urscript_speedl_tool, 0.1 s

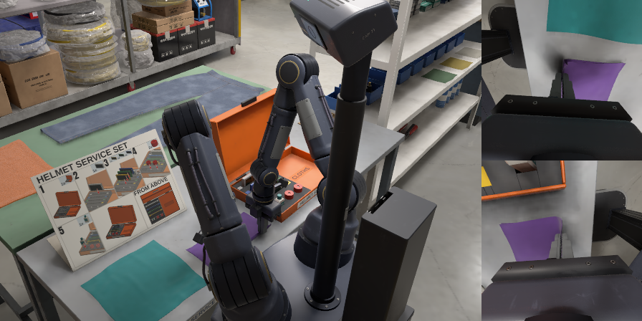R 71 955 1072, 0 100 0, 72 0 -69, 2. L -57 956 940, 0 100 0, -72 0 69, 2. Base. Camera 976, 0 54 84, 100 0 0

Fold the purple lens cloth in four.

speedl(in_tool([0.000, 0.000, 0.000, 0.00, 0.00, 0.00]), a=5) # right
rq_move(209) # right
speedl(in_tool([0.002, 0.000, 0.003, 0.00, 0.00, 0.00]), a=5) # left
rq_move(208) # left
set_base([0.000, 0.000, 0.00])
